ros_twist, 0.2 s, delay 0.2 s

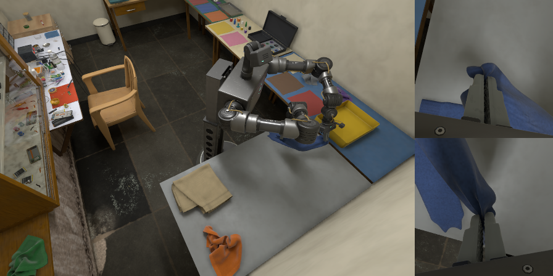R 380 8 920, 0 0 -100, -1 -100 0, 5. L 649 132 917, 37 -25 -89, -56 -83 0, 3. Base. Camera 284 -921 2038, -26 50 -83, 88 47 1

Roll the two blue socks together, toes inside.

right_twist: {linear: {x: -0.030, y: 0.055, z: -0.064}, angular: {x: 0.00, y: 0.00, z: 0.00}}
right_gripper: {position: 0.000}
left_twist: {linear: {x: -0.029, y: 0.050, z: -0.060}, angular: {x: 0.00, y: 0.00, z: 0.00}}
left_gripper: {position: 0.000}
cmd_vel: {linear: {x: 0.000, y: 0.000}, angular: {z: 0.00}}
